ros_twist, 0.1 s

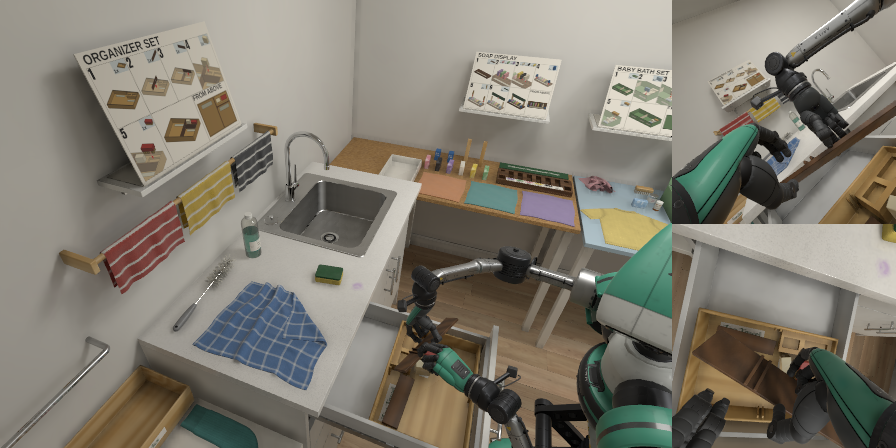R 512 -11 197, -64 29 -71, 65 -29 -70, 27, tips 17 19 107, 16 77 108, 6 45 64, -10 42 57, -22 41 52. L 502 77 242, 63 -28 -72, -66 29 -69, 33, tips 15 -23 124, 24 -70 125, 6 -71 125, -10 -40 66, -21 -39 59. Base. Camera 486 764 1164, 31 -74 -59, -92 -40 1

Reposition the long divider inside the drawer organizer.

right_twist: {linear: {x: 0.000, y: 0.000, z: 0.000}, angular: {x: 0.00, y: 0.00, z: 0.00}}
right_gripper: {position: 0.012}
right_thumb: {thumb_x: 0.000, thumb_y: 0.000, thumb_z: 0.000}
right_index: {index_x: 0.000, index_y: 0.000, index_z: 0.000}
right_middle: {middle_x: 0.000, middle_y: 0.000, middle_z: 0.000}
right_ring: {ring_x: 0.000, ring_y: 0.000, ring_z: 0.000}
right_little: {little_x: 0.000, little_y: 0.000, little_z: 0.000}
left_twist: {linear: {x: 0.016, y: -0.006, z: -0.015}, angular: {x: -0.09, y: -0.13, z: 0.04}}
left_gripper: {position: 0.030}
left_thumb: {thumb_x: 0.001, thumb_y: -0.020, thumb_z: -0.005}
left_index: {index_x: 0.000, index_y: 0.010, index_z: -0.005}
left_middle: {middle_x: 0.000, middle_y: 0.015, middle_z: -0.005}
left_ring: {ring_x: 0.000, ring_y: 0.000, ring_z: 0.000}
left_little: {little_x: 0.000, little_y: 0.000, little_z: 0.000}
cmd_vel: {linear: {x: 0.000, y: 0.000}, angular: {z: 0.00}}
